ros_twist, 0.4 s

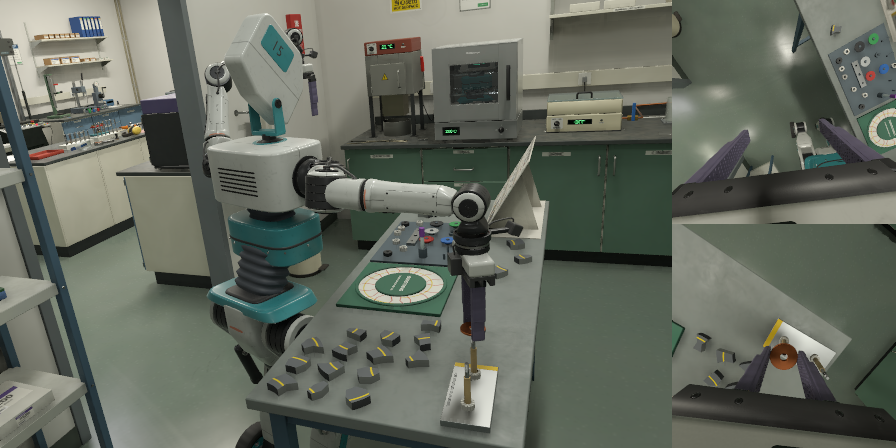R -90 -740 953, 0 0 -100, -71 -70 0, 49. L 438 243 1277, 0 0 -100, 0 -100 0, 128. Base. Camera -937 -1218 1519, 68 66 -32, 67 -73 -10

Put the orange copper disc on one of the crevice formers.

right_twist: {linear: {x: 0.001, y: -0.001, z: -0.014}, angular: {x: 0.00, y: 0.00, z: 0.00}}
right_gripper: {position: 0.041}
left_twist: {linear: {x: 0.000, y: 0.000, z: 0.000}, angular: {x: 0.00, y: 0.00, z: 0.00}}
left_gripper: {position: 0.128}
cmd_vel: {linear: {x: 0.000, y: 0.000}, angular: {z: 0.000}}
